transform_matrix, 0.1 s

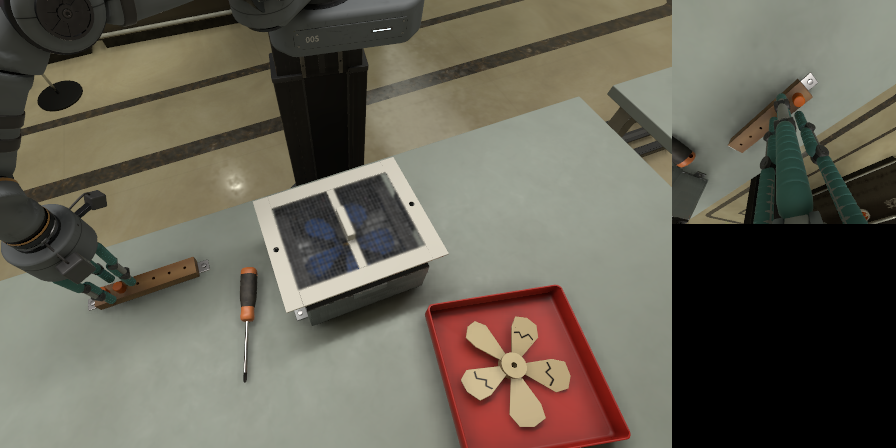R 489 -453 42, 0 0 -100, 20 -98 0, 34. Base. Camera 807 -63 687, -50 4 -86, 15 99 -4
matrix: 0.980 0.198 0.002 0.489 0.198 -0.980 0.003 -0.453 0.003 -0.003 -1.000 0.042; gripper: 0.034
base: 0.000 0.000 0.000

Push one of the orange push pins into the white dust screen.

matrix: 0.980 0.199 0.005 0.489 0.199 -0.980 0.001 -0.453 0.005 0.000 -1.000 0.037
